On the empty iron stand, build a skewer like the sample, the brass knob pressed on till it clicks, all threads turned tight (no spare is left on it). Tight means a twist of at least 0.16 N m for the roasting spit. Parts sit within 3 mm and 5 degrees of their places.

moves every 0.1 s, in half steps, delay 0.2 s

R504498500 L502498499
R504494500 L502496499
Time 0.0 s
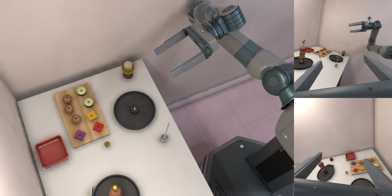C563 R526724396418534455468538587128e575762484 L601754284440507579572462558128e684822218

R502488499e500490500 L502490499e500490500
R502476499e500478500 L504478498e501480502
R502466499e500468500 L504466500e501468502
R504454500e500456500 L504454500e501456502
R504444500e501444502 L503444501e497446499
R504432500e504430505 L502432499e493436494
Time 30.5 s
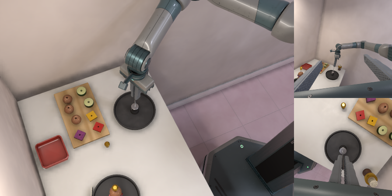C563 R505786398500600500427500568005e554697464 L601692284440507579572462558128e684759218

R504498498500506500500
R504498498500546500500
R504498498500590500500
R504498498500628500500
R502498499500642500500
R502498499500648500500e499502498
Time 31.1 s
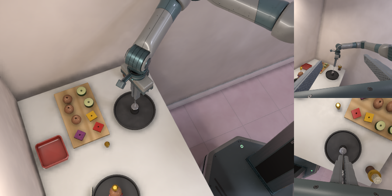C563 R505786398500600500449500586005e554698464 L601692284440507579572462558128e684759218

R503498501500648500500
R503498501501648502500
R503498501501648502500
R503498501500650500500e499504498
R503498501500650500500
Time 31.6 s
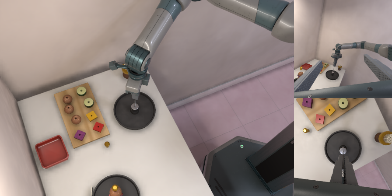C563 R505787398500600500537500593005e554698464 L601692284440507579572462558128e684759218

R503498501500650500500
R503498501500648500500
R503498501500648500500e496498495
R504498500500648500500
R504498500500650500500
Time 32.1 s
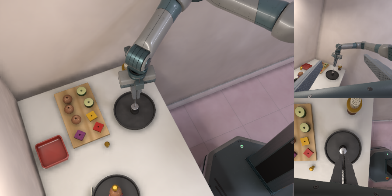C563 R505787397500600500600500505005e555699464 L601692284440507579572462558128e684759218

R504498500500650500500
R504498500500650500500
R504498500500650500500
R504498500500648500500
R504498500500648500500e495500493
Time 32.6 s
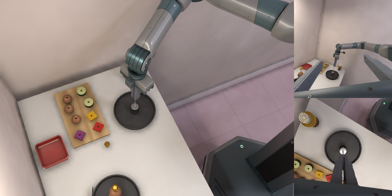C563 R505787398500600500555500416005e555700465 L601692284440507579572462558128e684759218

R504498500500648500500
R504498500500650500500
R504498500500650500500
R504498500500650500500
R504498500500648500500
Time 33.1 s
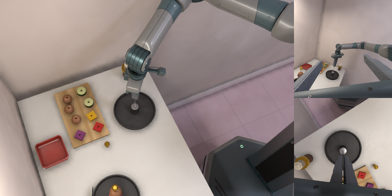C563 R505787398500600500455500410005e555700464 L601692284440507579572462558128e684759218

R504498500500648500500
R504498500500648500500e499502498
R504498498500642500500
R504498498500606500500
R504498498500562500511
